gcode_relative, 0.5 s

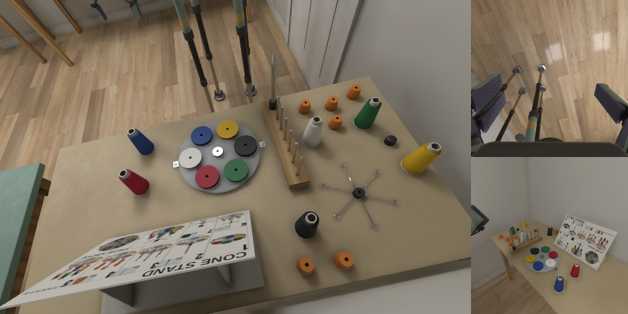R 455 -217 246, 0 0 -100, 0 -100 0, 120. Base. Camera 1224 303 646, -48 -16 -87, -9 99 -13

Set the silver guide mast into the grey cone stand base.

M100 (base) 105.7 60.6 8.3
